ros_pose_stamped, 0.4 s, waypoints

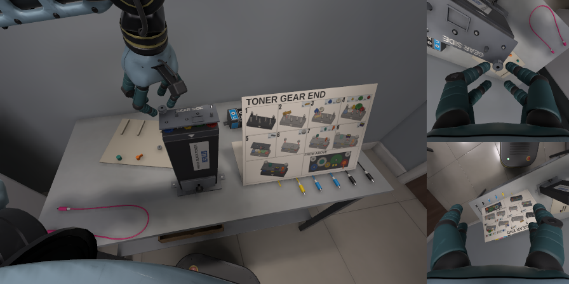R 362 -250 496, 0 0 -100, 0 100 0, 112, tips 19 -66 131, 19 66 131, -19 66 131, -19 -66 131. L 387 209 343, 15 21 -97, -80 60 0, 24, tips 19 20 131, 19 -20 131, -19 -19 131, -19 19 131. Base. Camera 125 19 594, 59 15 -79, 25 -97 0
right_pose: {position: {x: 0.3621, y: -0.2495, z: 0.4956}, orientation: {x: 0.000, y: -1.000, z: 0.000, w: 0.000}}
right_gripper: {position: 0.1117}
right_thumb: {thumb_x: 0.0186, thumb_y: -0.0659, thumb_z: 0.1312}
right_index: {index_x: 0.0186, index_y: 0.0657, index_z: 0.1312}
right_middle: {middle_x: -0.0186, middle_y: 0.0657, middle_z: 0.1312}
right_ring: {ring_x: -0.0186, ring_y: -0.0657, ring_z: 0.1312}
left_pose: {position: {x: 0.3874, y: 0.2088, z: 0.3427}, orientation: {x: -0.446, y: 0.886, z: 0.060, w: 0.115}}
left_gripper: {position: 0.0237}
left_thumb: {thumb_x: 0.0188, thumb_y: 0.0200, thumb_z: 0.1312}
left_index: {index_x: 0.0186, index_y: -0.0199, index_z: 0.1309}
left_middle: {middle_x: -0.0186, middle_y: -0.0193, middle_z: 0.1307}
left_ring: {ring_x: -0.0186, ring_y: 0.0193, ring_z: 0.1305}
base: {forward: 0.0000, left: 0.0000, turn_left: 0.000}

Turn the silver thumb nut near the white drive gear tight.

right_pose: {position: {x: 0.3622, y: -0.2500, z: 0.4955}, orientation: {x: 0.000, y: -1.000, z: 0.000, w: 0.000}}
left_pose: {position: {x: 0.3709, y: 0.2105, z: 0.3450}, orientation: {x: -0.829, y: 0.544, z: 0.108, w: 0.073}}
left_gripper: {position: 0.0234}
left_thumb: {thumb_x: 0.0188, thumb_y: 0.0198, thumb_z: 0.1311}
left_index: {index_x: 0.0186, index_y: -0.0198, index_z: 0.1310}
left_middle: {middle_x: -0.0186, middle_y: -0.0195, middle_z: 0.1306}
left_ring: {ring_x: -0.0186, ring_y: 0.0187, ring_z: 0.1304}
base: {forward: 0.0002, left: 0.0000, turn_left: 0.000}
